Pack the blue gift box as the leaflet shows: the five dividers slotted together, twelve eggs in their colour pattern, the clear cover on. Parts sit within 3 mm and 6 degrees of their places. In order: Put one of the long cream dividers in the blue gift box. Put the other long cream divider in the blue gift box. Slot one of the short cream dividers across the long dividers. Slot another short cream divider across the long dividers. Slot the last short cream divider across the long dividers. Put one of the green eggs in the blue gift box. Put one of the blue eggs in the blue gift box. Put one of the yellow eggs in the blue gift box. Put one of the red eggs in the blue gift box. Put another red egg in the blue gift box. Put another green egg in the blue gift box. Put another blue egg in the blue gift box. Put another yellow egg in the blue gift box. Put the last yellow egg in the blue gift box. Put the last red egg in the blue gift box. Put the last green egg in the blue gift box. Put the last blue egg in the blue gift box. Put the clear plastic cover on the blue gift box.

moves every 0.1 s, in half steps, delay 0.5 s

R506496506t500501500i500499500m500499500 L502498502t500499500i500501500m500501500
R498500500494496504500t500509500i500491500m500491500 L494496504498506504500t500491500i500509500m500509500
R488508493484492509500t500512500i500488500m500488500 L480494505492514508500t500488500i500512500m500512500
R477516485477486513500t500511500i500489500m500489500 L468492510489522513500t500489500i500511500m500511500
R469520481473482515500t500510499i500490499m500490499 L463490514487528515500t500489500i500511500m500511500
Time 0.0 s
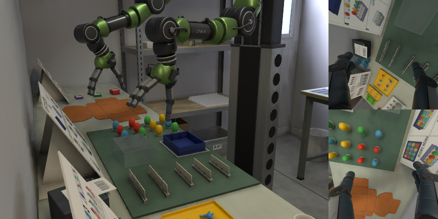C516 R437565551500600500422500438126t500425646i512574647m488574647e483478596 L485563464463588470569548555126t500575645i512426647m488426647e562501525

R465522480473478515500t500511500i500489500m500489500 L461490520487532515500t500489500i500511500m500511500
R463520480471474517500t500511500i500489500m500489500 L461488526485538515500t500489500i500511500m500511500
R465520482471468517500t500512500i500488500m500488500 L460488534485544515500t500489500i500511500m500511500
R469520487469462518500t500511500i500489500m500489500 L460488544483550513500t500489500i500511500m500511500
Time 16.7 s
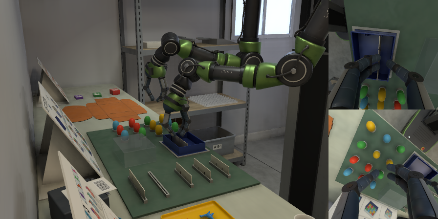C516 R486577559500600500589500454016t500483645i512516646m488516646e584543565 L505597508506600503408507461014t500516645i512485647m488485647e596537477

L443498367498500504500
L441498367496500504500
L441498367498500506500
L441498367
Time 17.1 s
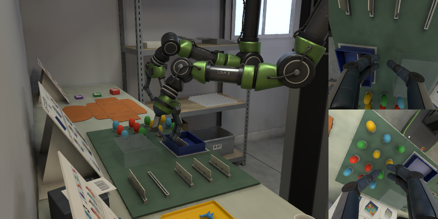C516 R486577559500600500589500454016t500483645i512516646m488516646e584543565 L495596488505600502408505461015t500517645i512484647m488484647e592536472

L442502369498500506500
L444508373
L455528394496500504500
L468548421
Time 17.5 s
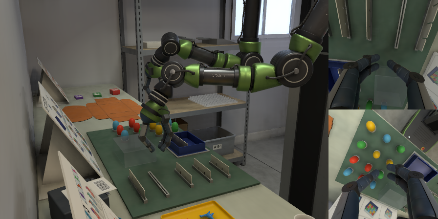C516 R486577559500600500589500454016t500483645i512516646m488516646e584543565 L485596467503600501408504461015t500517645i512484647m488484647e586534466

L484556455
L493552478
L500534492
hold
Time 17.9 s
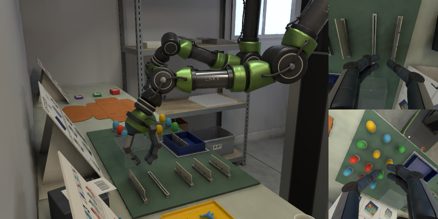C516 R486577558500600500589500454016t500483645i512516646m488516646e584543565 L475599445501600501408501461015t500517645i512484647m488484647e577529459

hold
L502500500500500502500
hold
hold
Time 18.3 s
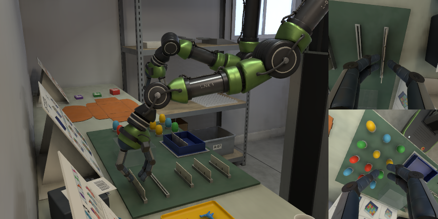C516 R486577558500600500589500454016t500483645i512516646m488516646e585543565 L474606441501600500408501461015t500517645i512484647m488484647e572525457

Lt500496500i500505500m500505500
Lt500495500
Lt500495500i500505500m500505500
Lt500495500i500506500m500506500
Lt500495500i500506500m500506500
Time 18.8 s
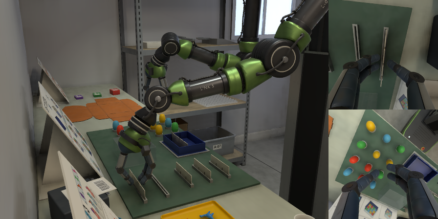C516 R486577558500600500589500454016t500483645i512516646m488516646e584543565 L474607441500600500408500461015t500517645i512484647m488484647e572525457

Lt500495500i500506500m500506500
L502494500t500497500i500502500m500502500
L502476500t500495497i500504497m500504497
L504452502t500489494i500508495m500508495
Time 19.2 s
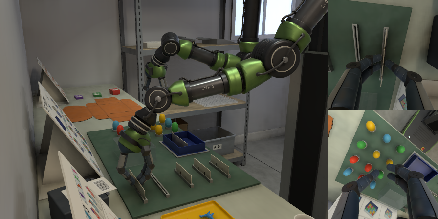C516 R486577558500600500589500454016t500483645i512516646m488516646e584543565 L474607441500600500408500461003t500511645i512491647m488491647e572525457

L508420510502500500500t500486492i500512494m500512494
L517404525i500511495m500511495
L535416556504500498500t500488494
L550444588
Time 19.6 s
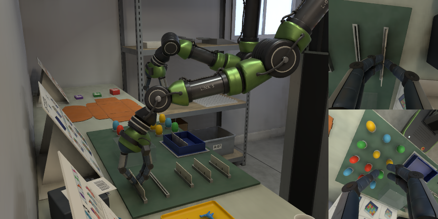C516 R486577558500600500589500454016t500483645i512516646m488516646e584543565 L474606441500600500408500461000t500509646i512493647m488493647e572525457

L563472611504500496500
L570488621
L570496625504500496500
L572498627
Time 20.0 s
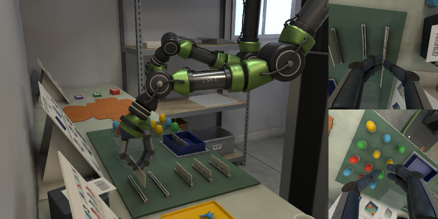C516 R486577558500600500589500454016t500483645i512516646m488516646e584543565 L475593444500600501408500461000t500507644i512493646m488493646e578529459

L572500627504500498500
L572500627504500498500
L572500625504500498500
L570498625504500496500
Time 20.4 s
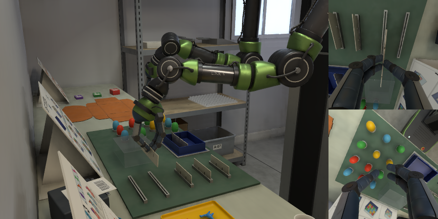C516 R486577559500600500589500454016t500483645i512516646m488516646e584543565 L485590463501600502408502461000t500507644i512493646m488493646e588534465

L570500625506500496500
L570500625
L572500625
L570500621504500498500
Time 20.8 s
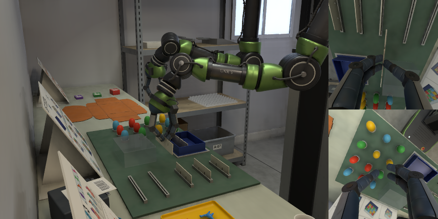C516 R486577559500600500589500454016t500483645i512516646m488516646e584543565 L496590483502600504408504461000t500507644i512493646m488493646e596538470

L561504607
L550510586504500498500
L533518554
L517524527
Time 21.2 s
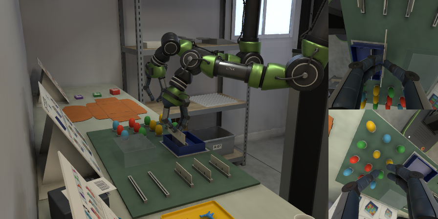C516 R486577559500600500589500454016t500483645i512516646m488516646e584543565 L507590503504600506408506461000t500507644i512493646m488493646e601539474

L508524510
L504522502
L504516500
L502512498
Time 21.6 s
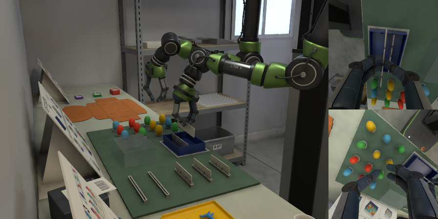C516 R486577559500600500589500454016t500483645i512516646m488516646e584543565 L516592519505600508408507461000t500507644i512493646m488493646e604539477

hold
L502502498
hold
hold
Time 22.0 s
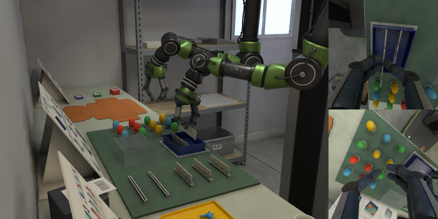C516 R486577559500600500589500454016t500483645i512516646m488516646e584543565 L516596520505600508408508461000t500507644i512493646m488493646e604539477

L504504500
L504508500
L504514498
L504514498
L504512496
L504508494
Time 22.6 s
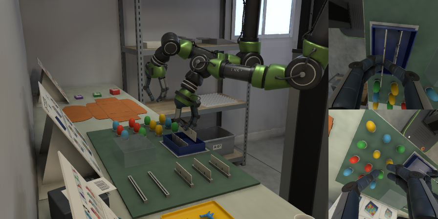C516 R486577559500600500589500454016t500483645i512516646m488516646e584543565 L516596520505600508408508462000t500507644i512493646m488493646e604539477

L502508496498500498500
L502510500494500496500
L500514502492500496500
L502520504492500496500
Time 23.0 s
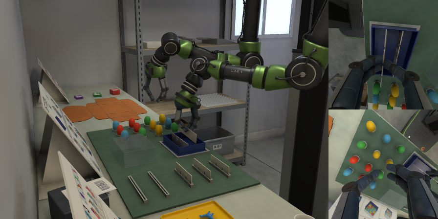C516 R486577559500600500589500454016t500483645i512516646m488516646e584543565 L517599520505600508408508462000t500507644i512493646m488493646e604539477

L500522502
L502524502
L502522500
L502520500
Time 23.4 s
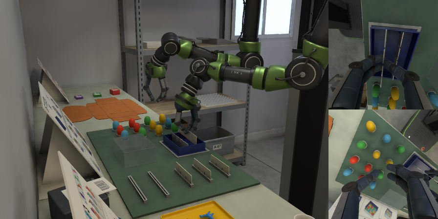C516 R486577559500600500589500454016t500483645i512516646m488516646e584543565 L517600519506600506408508461000t500507644i512493646m488493646e603539478

hold
L502506500
hold
hold
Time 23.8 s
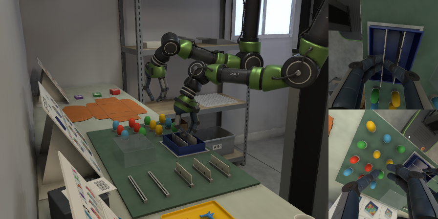C516 R486577559500600500589500454016t500483645i512516646m488516646e584543565 L516604520508600503408508461000t500507644i512493646m488493646e601538479

Lt500492496i500509496m500509496
L502496498t500497499i500503499m500503499
Lt500501500i500499500m500499500
L502494498t500502500i500498500m500498500
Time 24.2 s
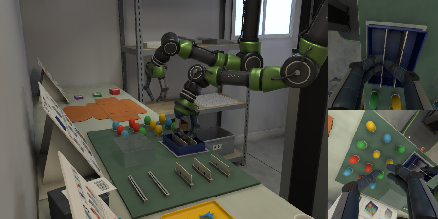C516 R486577559500600500589500454016t500483645i512516646m488516646e584543565 L516606520508600503408508461000t500507644i512493646m488493646e601538479

L502476500t500503500i500497500m500497500
R504498496 L504452498t500504500i500496500m500496500
R507502480500496500500 L509420486500494500500t500507500i500493500m500493500
R512506457498490500500 L518402467498488502500
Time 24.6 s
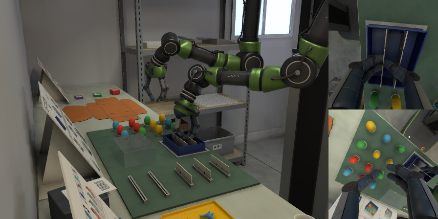C516 R486577559500600500589500454016t500483645i512516646m488516646e584543565 L516606520508600503408508461000t500508645i512493646m488493646e601538479

R517512431496484500500 L537410430498480502500
R522514409494478500500 L553430395498476502500t500502501
R527518389494474500500 L566452367498474500500
R530520374492470500500 L571466354498474502500
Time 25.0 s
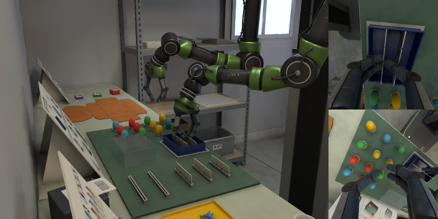C516 R486577558500600500589500454016t500483645i512516646m488516646e584543565 L517600519507600503408508461007t500513645i512488646m488488646e602538479

R530524368492470500500 L573472350496472502500
R532524366490468500500 L575476350496472502500
R530524366490468500500 L573476352496472502500
R530524366490468500500 L573476352496472500500
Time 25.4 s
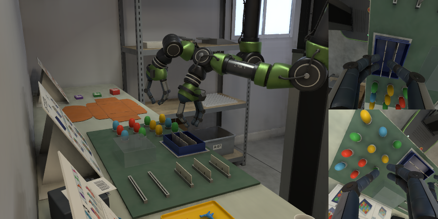C516 R489579545500600498593499464016t500483645i512516646m488516646e586543565 L523587506506600504414507450016t500517645i512484646m488484646e611541472

R530524366490468500500 L573476352496472500500
R531524364490468500500 L575476352496472502500
R531524364490468500500 L575476352496472502500
R529524364490468500500 L575476352496472502500
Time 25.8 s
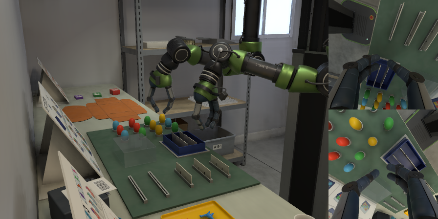C516 R493583526501600494598498479016t500483645i512516646m488516646e585543565 L533584485504600503421505439016t500517646i512484646m488484646e626543463

R530524366492468500500 L573476352496472502500
R530524366492468500500 L571476352496472502500
R530524366490468500500 L569478358494474502500
R530524366490468500500 L566480369494474502500
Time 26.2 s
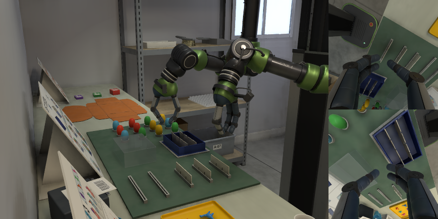C516 R498587505502599490600498496016t500483645i512516646m488516646e581543562 L544580461502600503431504428016t500517646i512484646m488484646e640542462

R530528368490468500500 L557482389494478500500
R528534376492470500500 L546486412496484500500
R523548401492474500500 L529492445498490500500
R517560429492478500500
